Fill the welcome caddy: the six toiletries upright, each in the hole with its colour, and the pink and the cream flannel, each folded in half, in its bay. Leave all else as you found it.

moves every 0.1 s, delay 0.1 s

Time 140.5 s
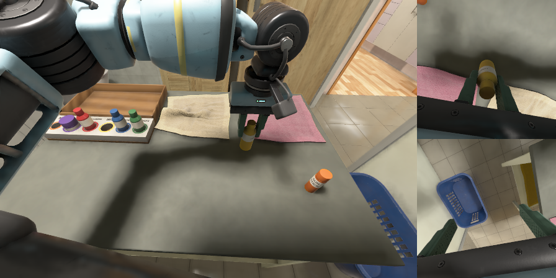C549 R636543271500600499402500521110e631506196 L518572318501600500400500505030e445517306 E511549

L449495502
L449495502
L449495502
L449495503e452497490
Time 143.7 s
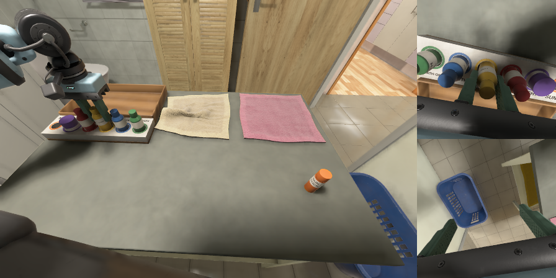C549 R636543271500600499402500521110e631506196 L417578338500600500400500505030e367529279 E511549

hold
hold
L500500500500500500510
L500500500500500500508
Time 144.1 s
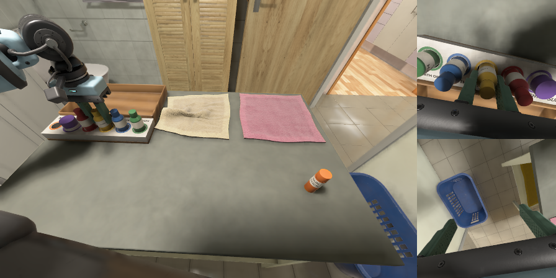C549 R636543271500600499402500521110e631506196 L417579338500600500400500505032e367530279 E511549

hold
hold
hold
hold
L500490500
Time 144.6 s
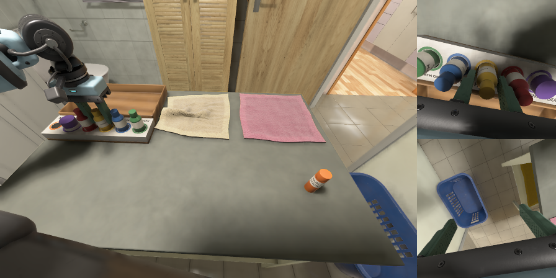C549 R636543271500600499402500521110e631506196 L417579338500600500400500505038e367530279 E511549

L500478500
L501469500
L500467500
L500472500
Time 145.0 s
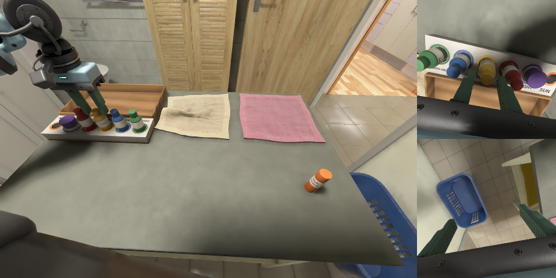C549 R636543271500600499402500521110e631506196 L417569338500600500400500505038e367528279 E511549

L500480500
L500490500
hold
hold
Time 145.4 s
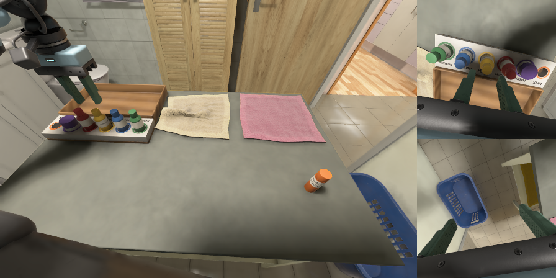C549 R636543271500600499402500521110e631506196 L417562338500600500400500505038e369525280 E511549

hold
B501497501
B503491502
B505484503
B506478504
B508473506
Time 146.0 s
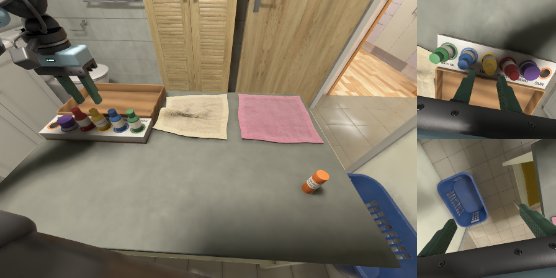C549 R636543271501600499402501521110e631506196 L417562338500600500400500505038e369525280 E511549

B509470507
B510468507
B510466507
B510466507
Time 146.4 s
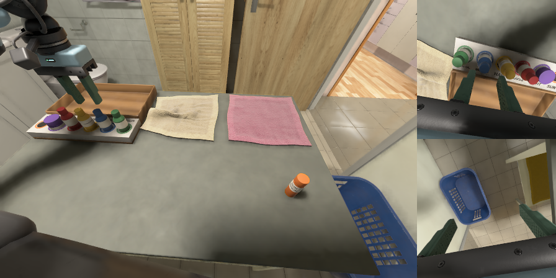C549 R636543271500600499402500521110e631506196 L417562338500600500400500505038e369525280 E511549

B509468507
B509471506
B508475505
B506479504
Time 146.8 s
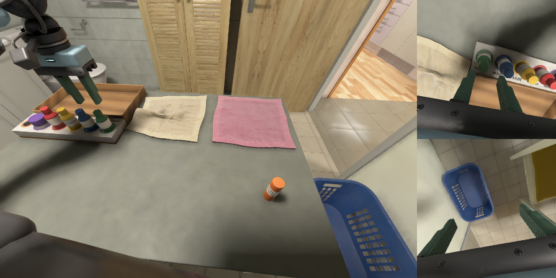C549 R636543271500600499402500521110e630506196 L417562338500600500400500505038e368525280 E511549

B504485503
B503491502
hold
hold
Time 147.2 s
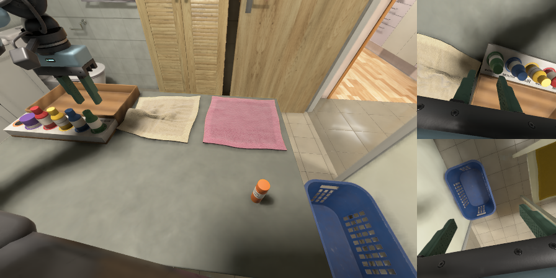C549 R636543271500600499402500521110e630506196 L416562338500600500400500505038e368525280 E511549

hold
hold
hold
hold
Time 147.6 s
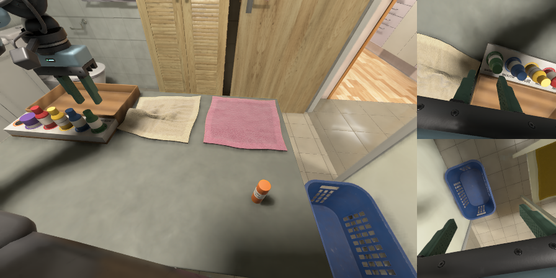C549 R636543271500600499402500521110e631506196 L417562338500600500400500505038e369525280 E511549

hold
L504489498
L510479495500500500511
L525483488
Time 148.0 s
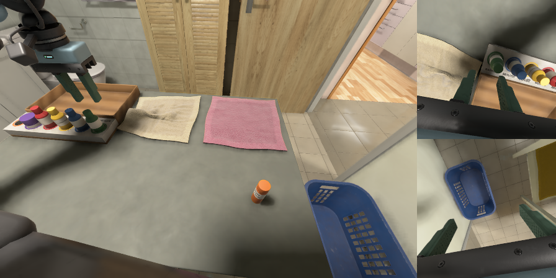C549 R636543271500600499402500521110e631506196 L418558337500600500400500505039e369524280 E511549

L539494481500501500500
L545501478e513492511
L547503477e515491512
L547504477500501500500e519492515
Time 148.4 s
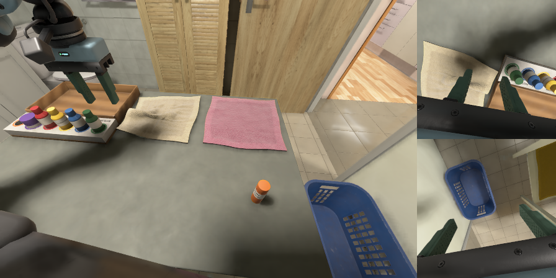C549 R636543271500600499402500521110e631506196 L435556329500600501400500506049e373521284 E511549

L547505476e522492516
L548505476e526490517
L548504477499501499500
L547504477
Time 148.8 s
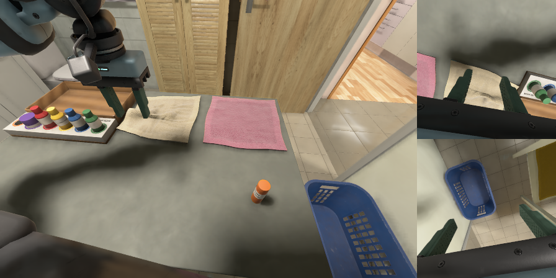C549 R636543271500600499402500521110e631506196 L456558318499600501400499507049e383517291 E511549

L547505477
L547505477500501500500e539490516
L547505476e540490514
L548504476e543490512
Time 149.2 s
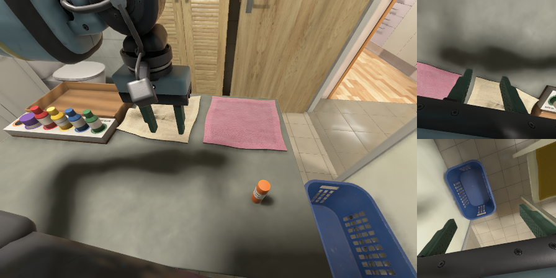C549 R636543271500600499402501521110e631506196 L477560308500600500400499508049e398513299 E511549

L547504477e544491510
L547505477500501500500e546493508
L547505477e547494505
L547505477e548495502
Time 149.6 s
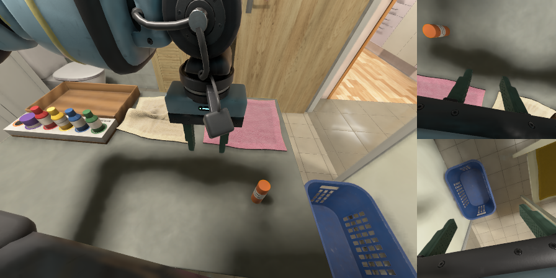C549 R636543271500600499402501521110e631506196 L498562298499600500400499509049e419509303 E511549

L547504478500501499500
L544504479
L540506480
L527510486
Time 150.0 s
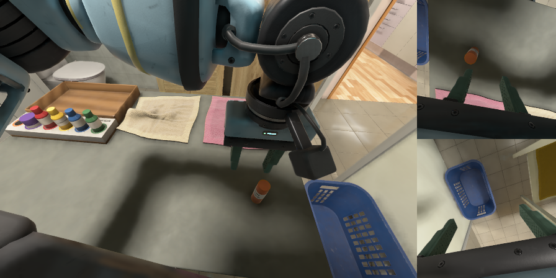C549 R636543271500600499402501521110e631506196 L518564288499600500401499510049e440508303 E511549

L513513493
L504509498
L501503500
hold
